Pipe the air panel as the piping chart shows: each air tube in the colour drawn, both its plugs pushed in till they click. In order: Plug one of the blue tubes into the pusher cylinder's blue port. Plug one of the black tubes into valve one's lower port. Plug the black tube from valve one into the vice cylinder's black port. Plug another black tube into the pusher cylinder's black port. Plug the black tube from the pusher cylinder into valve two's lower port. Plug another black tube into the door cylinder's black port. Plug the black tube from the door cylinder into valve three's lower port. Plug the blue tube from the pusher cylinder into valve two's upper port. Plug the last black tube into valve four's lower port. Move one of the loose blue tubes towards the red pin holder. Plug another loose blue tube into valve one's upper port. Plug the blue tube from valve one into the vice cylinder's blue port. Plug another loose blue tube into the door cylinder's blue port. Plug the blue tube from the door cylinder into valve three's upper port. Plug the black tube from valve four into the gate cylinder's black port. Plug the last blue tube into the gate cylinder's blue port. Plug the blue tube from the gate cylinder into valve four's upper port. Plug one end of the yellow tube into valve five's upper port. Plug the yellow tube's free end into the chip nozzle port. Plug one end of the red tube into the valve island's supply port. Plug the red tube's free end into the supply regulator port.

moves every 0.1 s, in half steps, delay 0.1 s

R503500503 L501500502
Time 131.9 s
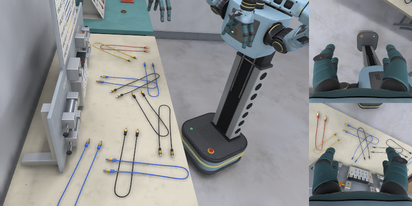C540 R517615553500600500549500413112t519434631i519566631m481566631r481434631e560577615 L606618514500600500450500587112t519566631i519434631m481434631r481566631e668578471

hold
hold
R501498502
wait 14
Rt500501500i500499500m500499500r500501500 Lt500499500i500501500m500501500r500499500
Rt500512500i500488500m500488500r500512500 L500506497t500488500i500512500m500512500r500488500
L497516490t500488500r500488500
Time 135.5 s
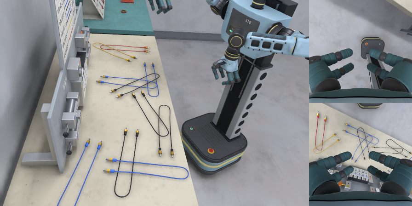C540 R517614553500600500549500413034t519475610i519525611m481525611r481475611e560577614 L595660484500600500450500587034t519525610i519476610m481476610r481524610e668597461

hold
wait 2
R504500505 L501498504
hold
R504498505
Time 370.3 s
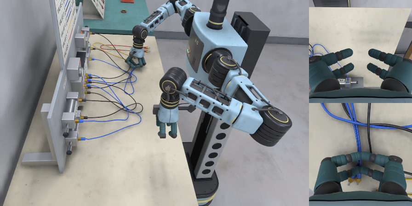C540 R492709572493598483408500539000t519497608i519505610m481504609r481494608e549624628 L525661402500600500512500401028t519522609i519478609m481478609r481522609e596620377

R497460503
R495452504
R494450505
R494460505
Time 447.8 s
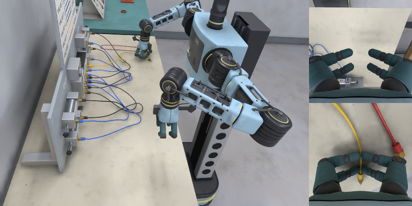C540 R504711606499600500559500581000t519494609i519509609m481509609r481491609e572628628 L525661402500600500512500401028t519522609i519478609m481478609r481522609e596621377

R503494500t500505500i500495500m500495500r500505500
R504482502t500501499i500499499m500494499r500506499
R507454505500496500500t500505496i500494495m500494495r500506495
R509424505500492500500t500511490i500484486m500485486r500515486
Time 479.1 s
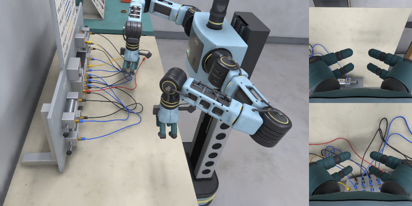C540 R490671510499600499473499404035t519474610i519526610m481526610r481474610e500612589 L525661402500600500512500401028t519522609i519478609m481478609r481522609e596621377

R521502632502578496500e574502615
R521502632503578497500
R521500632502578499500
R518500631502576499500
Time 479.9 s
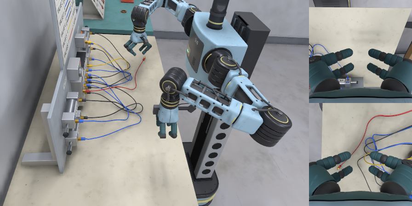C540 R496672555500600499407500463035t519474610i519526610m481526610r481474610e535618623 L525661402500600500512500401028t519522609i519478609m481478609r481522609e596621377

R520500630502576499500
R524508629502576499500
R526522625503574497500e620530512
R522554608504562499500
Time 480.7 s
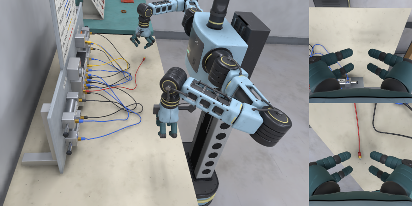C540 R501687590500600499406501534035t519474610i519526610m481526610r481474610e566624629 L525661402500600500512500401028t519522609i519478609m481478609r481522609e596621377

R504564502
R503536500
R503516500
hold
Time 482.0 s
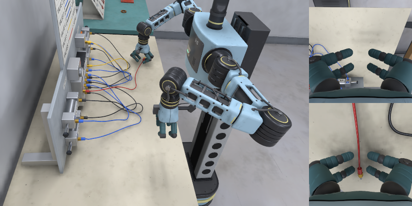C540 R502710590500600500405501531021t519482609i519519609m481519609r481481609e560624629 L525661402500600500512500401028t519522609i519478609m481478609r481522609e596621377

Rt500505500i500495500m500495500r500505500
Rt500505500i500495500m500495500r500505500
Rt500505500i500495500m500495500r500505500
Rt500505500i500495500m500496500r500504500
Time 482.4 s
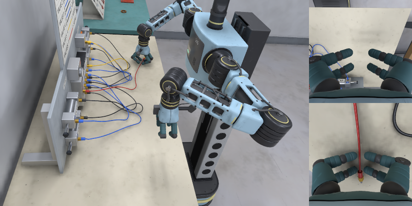C540 R502711590500600500405500531009t519488609i519513609m481513608r481487608e560624629 L525661402500600500512500401028t519522609i519478609m481478609r481522609e596621377

Rt500504501i500496501m500496501r500504501
Rt500504501i500496501m500496501r500504501
Rt500504501i500496501m500496501r500504501
Rt500505500i500495500m500496500r500504500
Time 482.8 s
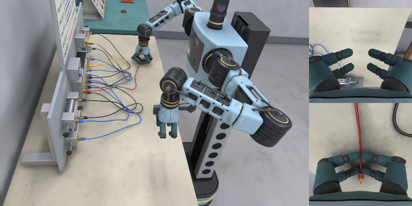C540 R502711590500600500405500531000t519493609i519508609m481508609r481492609e560624629 L525661402500600500512500401028t519522609i519478609m481478609r481522609e596621377

Rt500505500i500495500m500495500r500505500
R501494502t500502500i500497500m500495500r500505500
R501482502t500504497i500494496m500495496r500505496
R501452502t500510491i500485487m500486487r500514487
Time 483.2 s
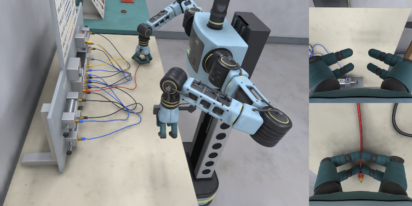C540 R502710590500600499405500531000t519495611i519508611m481507611r481493611e561624629 L525661402500600500512500401028t519522609i519478609m481478609r481522609e596621377

R500422500t500515484i500478477m500479477r500521477
R500388497t500516483i500477475m500478476r500522476
R499368493502496499500t500516484i500478476m500479477r500521477e527508499
R492362473502486499500m500480478r500520478
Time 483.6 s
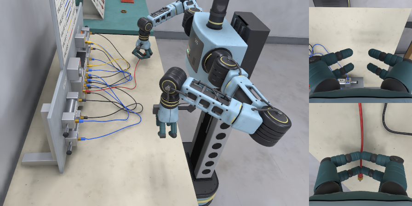C540 R502699590500600499405500531000t519496610i519507610m481505609r481495609e565624629 L525661402500600500512500401028t519522609i519478609m481478609r481522609e596621377

R483370450503472497500
R476396416503456497500
R475422392504442499500
R477444375504432499500
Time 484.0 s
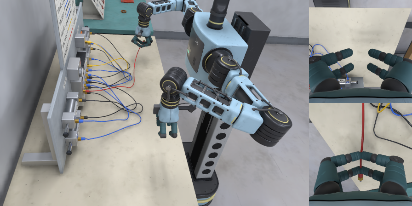C540 R499676581500600501401500514000t519496610i519507610m481505608r481495608e555622629 L525661402500600500512500401028t519522609i519478609m481478609r481522609e596621377

R482454369504428499500
R490460367503426500500
R498460366503426500500e366456438
R502460365501426502500e376452428
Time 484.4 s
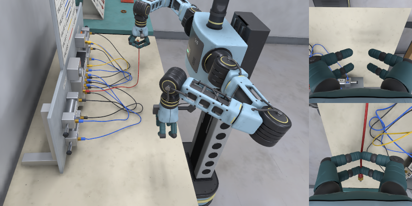C540 R496668558499600504404500472000t519496610i519507609m481505608r481495608e531616621 L525661402500600500512500401028t519522609i519478609m481478609r481522609e596621377

R505460365503426503500e383448415
R502462365503426503500
R498462366503426503500i500478477r500520479
R492462365501426502500
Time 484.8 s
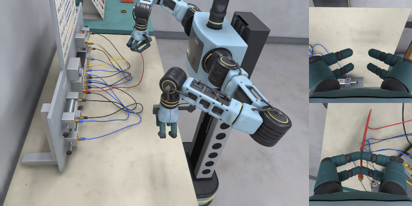C540 R496661535495600506425500434000t519496610i519507609m481505608r481495608e511607604 L525661402500600500512500401028t519522609i519478609m481478609r481522609e596621377

R490462367500426503500
R489460368498426504500e443470381
R489460368498426504500e455472380
R485462369499426506500e465478379
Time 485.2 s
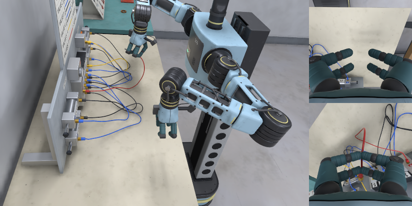C540 R494655512492600504460501408000t519496610i519507609m481505608r481495608e500602584 L525661402500600500512500401028t519522609i519478609m481478609r481522609e596621377

R476464371499428506500e475484382
R451472381497436505500e483494393
R420480397497446505500e489502406
R388496428497466503500e492512427
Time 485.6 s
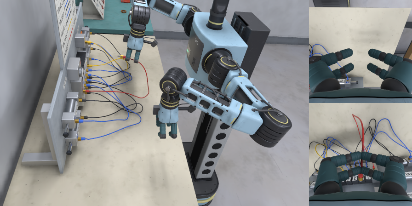C540 R488649490489599501500501400000t519496610i519506609m481505608r481495608e496601564 L525661402500600500512500401028t519522609i519478609m481478609r481522609e596621377

R369510459498482504500
R374524480
R392532490
R424532494
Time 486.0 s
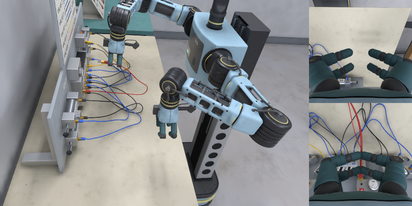C540 R466651482489599499511501401000t519496610i519506609m481505608r481495608e495604554 L525661402500600500512500401028t519522609i519478609m481478609r481522609e596621377

R453526496
R476516499
hold
Rt500513488i500481482m500483483r500517483
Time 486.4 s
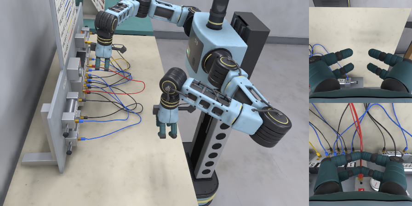C540 R458655481489599499511500401000t519496610i519506609m481505608r481495608e495607552 L525661402500600500512500401028t519522609i519478609m481478609r481522609e596621377

Rt500511490i500484486m500486487r500514487
Rt500509493i500488491m500490492r500510492
hold
R497498500499500496500
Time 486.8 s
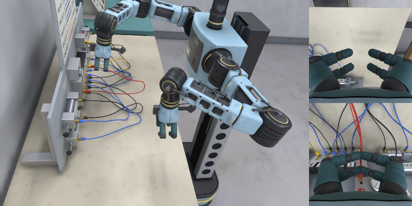C540 R458656481488599499511500401000t519495610i519507609m481505609r481495609e495607552 L525661402500600500512500401028t519522609i519478609m481478609r481522609e596621377

R492498496500500490500t500509493
R488500497m500489491
R488500497
R484500500
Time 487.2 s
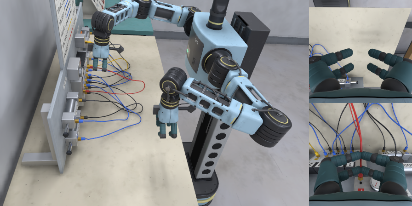C540 R456656480492600499511500401000t519495610i519507609m481505609r481495609e495608549 L525661402500600500512500401028t519522609i519478609m481478609r481522609e596621377

R484498500
R484498503
R485498504
hold
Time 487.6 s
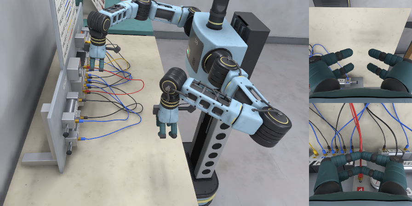C540 R453656480492600499511500401000t519495610i519507609m481505609r481495609e496608547 L525661402500600500512500401028t519522609i519478609m481478609r481522609e596621377

hold
R497500503t500510491i500486488m500487489r500513489
Rt500512490i500484486m500485487r500515487
Rt500513488i500482483m500483484r500516484
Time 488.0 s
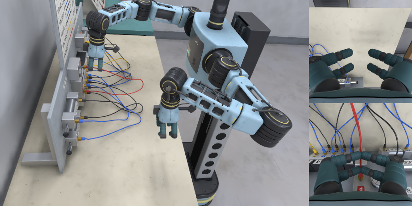C540 R452656480492600499511500401000t519495610i519507609m481505609r481495609e496608546 L525661402500600500512500401028t519522609i519478609m481478609r481522609e596621377

Rt500514487i500480481m500482482r500518482
R497498503t500516484i500478477m500480478r500520478
R491498502
R484498503
R480500501
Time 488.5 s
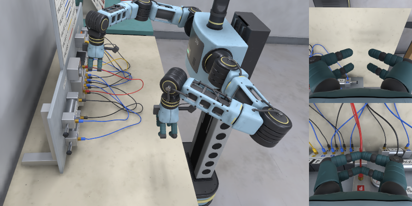C540 R451656480492600499512500401000t519496610i519506609m481505609r481495609e496608545 L525661402500600500512500401028t519522609i519478609m481478609r481522609e596621377

R478500502
R476500502
R476502502
R481502502
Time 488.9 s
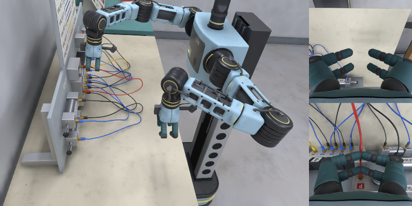C540 R450655479492600499512500401000t519496610i519506609m481505609r481495609e496609543 L526661402500600500512500401028t519522609i519478609m481478609r481522609e596621377

hold
R493502503
R501502504
R509502505
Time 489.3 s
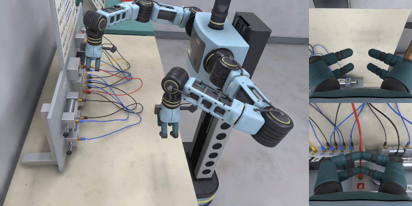C540 R450655479491600499511500401000t519496610i519506609m481505609r481495609e496609544 L526661402500600500512500401028t519522609i519478609m481478609r481522609e596621377

R516500507e497492515
R517498505e499492508
Rt500515485i500480479m500481480r500519480
Rt500513489i500482484m500484485r500516485
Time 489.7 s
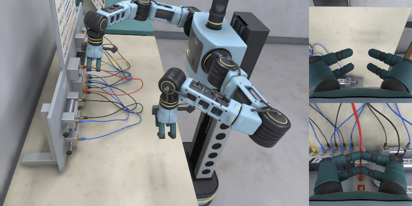C540 R451656480492600499511500401000t519496610i519506609m481505609r481495609e496608546 L525662402500600500512500401028t519522609i519478609m481478609r481522609e596621377

Rt500514487i500481481m500482482r500517482
Rt500515485i500479478m500481480r500519480
Rm500480479r500519479
R505498503t500508497i500485493m500487494r500512494
R504498502t500484514i500510513m500512514r500488514
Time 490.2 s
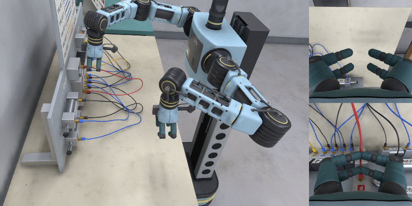C540 R451656480492600499511500401000t519496610i519506609m481505609r481495609e496608546 L525661402500600500512500401028t519522609i519478609m481478609r481522609e596621377

R507488502t500468518i500533519m500535520r500465520
R512478503t500464515i500534515m500537516r500464516
R527464509502500499500i500528508m500533508r500468508
R551452516500500497500m500515502r500485502
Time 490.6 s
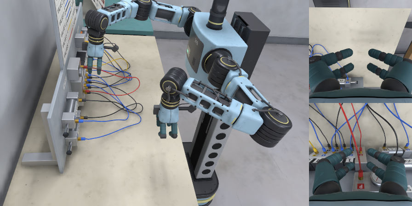C540 R452653480492600499511500401054t519463629i519533628m481535628r481466628e496606546 L526661402500600500512500401028t519522609i519478609m481478609r481522609e596621377

R585454526501500494500m500505501r500495501
R617462537501500492500e499474572
R636472548501500492500m500499500r500501500e500478577
R640480557501500489500e504482579
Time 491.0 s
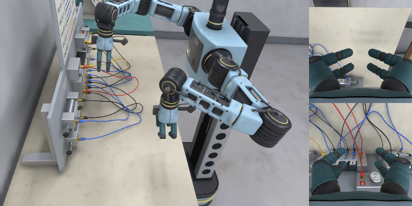C540 R467646484494600499511500401068t519458629i519542629m481544629r481457629e496602558 L525661402500600500512500401028t519522609i519478609m481478609r481522609e596621377

R625490576
R604500601502500490500
R574512625
R551520641502500493500
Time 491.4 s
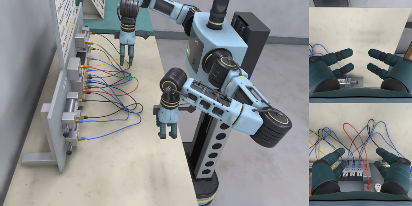C540 R487645497497600499511499401069t519458629i519542629m481543629r481457629e498602576 L525661402500600500512500401028t519522609i519478609m481478609r481522609e596621377

R536526648e548528636
R528526650e563530636
R526526648e577532628
R525528649e592536621
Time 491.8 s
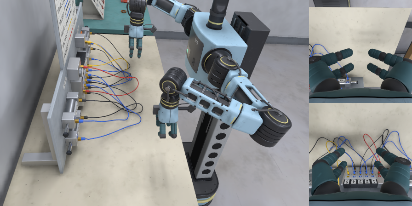C540 R493649522499600499511499401069t519458629i519542629m481543629r481457629e508607600 L525661402500600500512500401028t519522609i519478609m481478609r481522609e596621377

R525528649e608538616
R525528649
R525528649
R525528649
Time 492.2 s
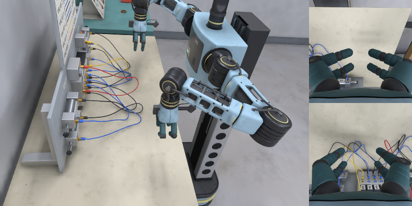C540 R497654548499600499511499401069t519458629i519542629m481543629r481457629e528614620 L525661402500600500512500401028t519522609i519478609m481478609r481522609e596621377

R525526649
R525526646
R524524632
R522522613e607522509
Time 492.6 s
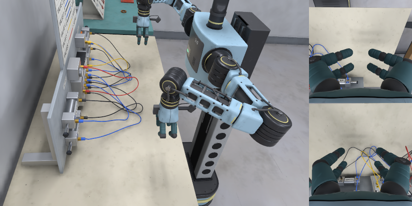C540 R500658573500600499511499401069t519458629i519542629m481543629r481457629e554620628 L525661402500600500512500401028t519522609i519478609m481478609r481522609e596621377

R516516584e574518500
R511510558
R507504531
hold
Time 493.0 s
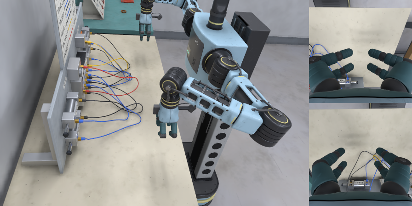C540 R502661587500600499511499401069t519458629i519542629m481543629r481457629e565622629 L525661402500600500512500401028t519522609i519478609m481478609r481522609e596621377

hold
hold
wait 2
R500500500
hold
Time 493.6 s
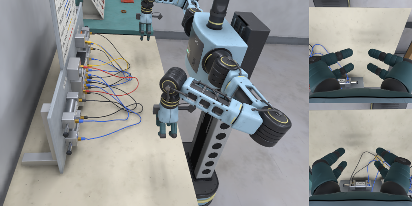C540 R503661588500600500511500401069t519458629i519542629m481543629r481457629e565622629 L525661402500600500512500401028t519522609i519478609m481478609r481522609e596621377

hold
hold
hold
hold
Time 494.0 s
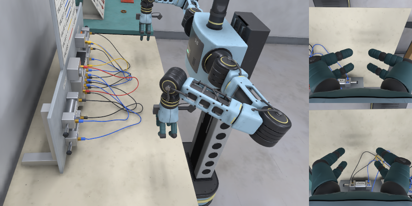C540 R502661588500600500511500401069t519458629i519542629m481543629r481457629e565622629 L525661402500600500512500401028t519522609i519478609m481478609r481522609e596621377

hold
hold
hold
hold
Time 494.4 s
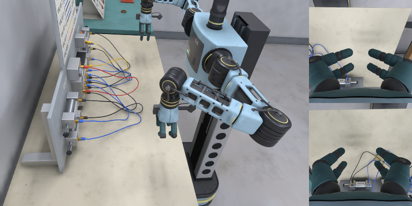C540 R502661588500600500511500401069t519458629i519542629m481543629r481457629e565622629 L525661402500600500512500401028t519522609i519478609m481478609r481522609e596621377

done
